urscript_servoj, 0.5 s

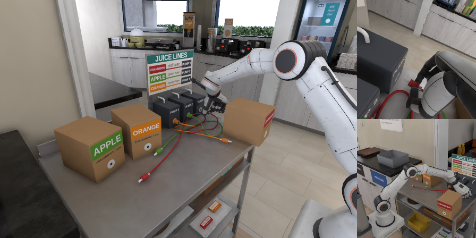R joints 21 44 74 -58 51 89, 764 -369 26, 27 0 -96, 1 -100 0, 4, tips 29 48 154, 26 83 157, 9 64 88, -14 61 79, -31 59 72. Torso joints 466. Base. Camera 172 521 504, 62 -66 -44, -72 -69 2
servoj([0.3673, 0.7617, 1.2840, -1.0135, 0.8818, 1.5506])
rq_move(248)
set_thumb([0.029, 0.048, 0.154])
set_index([0.026, 0.083, 0.157])
set_middle([0.009, 0.064, 0.088])
set_ring([-0.014, 0.061, 0.079])
set_little([-0.031, 0.059, 0.072])
set_torso([0.466])
set_base([0.000, 0.000, 0.0000])

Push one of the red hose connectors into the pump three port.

servoj([0.3825, 0.7821, 1.2385, -0.9328, 0.8239, 1.3851])
rq_move(255)
set_thumb([0.028, 0.057, 0.151])
set_index([0.027, 0.073, 0.152])
set_ring([-0.014, 0.062, 0.078])
set_base([0.000, 0.000, 0.0002])
